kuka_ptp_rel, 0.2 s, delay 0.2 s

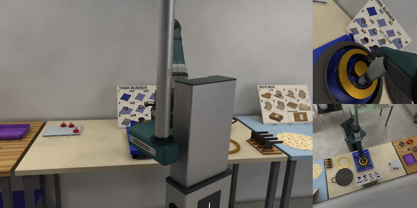R joints 27 27 138 -22 0, 446 -183 936, 0 0 -100, 89 -46 0, 82, tips 16 3 127, 21 100 126, 4 100 125. Torso joints 708. Base. Camera -761 751 1464, 76 -59 -26, -61 -79 3

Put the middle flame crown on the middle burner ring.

PTP_REL {A1 -0.01, A2 -1.63, A3 0.49, A4 1.08, A5 0.01}
GRIP(90.0)
